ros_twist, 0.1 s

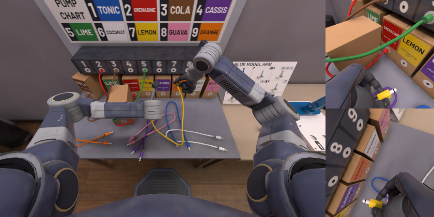R 537 -76 1051, 40 69 -60, 10 -68 -72, 4, tips 15 34 125, 15 60 126, 7 45 63, -10 42 56, -22 42 51. L 482 59 930, 46 -37 -80, -36 -91 22, 4, tips 19 -32 124, 16 -58 125, 7 -45 63, -10 -43 56, -22 -42 51. Base. Head 0 55. Camera 106 -1 1447, 57 0 -82, 0 -100 0

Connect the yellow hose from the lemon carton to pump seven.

right_twist: {linear: {x: 0.174, y: 0.022, z: -0.032}, angular: {x: 0.27, y: 0.11, z: -0.46}}
right_gripper: {position: 0.000}
right_thumb: {thumb_x: 0.000, thumb_y: 0.000, thumb_z: 0.000}
right_index: {index_x: 0.000, index_y: 0.000, index_z: 0.000}
right_middle: {middle_x: 0.000, middle_y: 0.000, middle_z: 0.000}
right_ring: {ring_x: 0.000, ring_y: 0.000, ring_z: 0.000}
right_little: {little_x: 0.000, little_y: 0.000, little_z: 0.000}
left_twist: {linear: {x: 0.175, y: 0.063, z: -0.120}, angular: {x: 0.27, y: 0.20, z: 0.75}}
left_gripper: {position: 0.000}
left_thumb: {thumb_x: 0.000, thumb_y: 0.000, thumb_z: 0.000}
left_index: {index_x: 0.000, index_y: 0.000, index_z: 0.000}
left_middle: {middle_x: 0.000, middle_y: 0.000, middle_z: 0.000}
left_ring: {ring_x: 0.000, ring_y: 0.000, ring_z: 0.000}
left_little: {little_x: 0.000, little_y: 0.000, little_z: 0.000}
cmd_vel: {linear: {x: 0.000, y: 0.000}, angular: {z: 0.00}}
head: {pan: 0.00, tilt: 0.00}
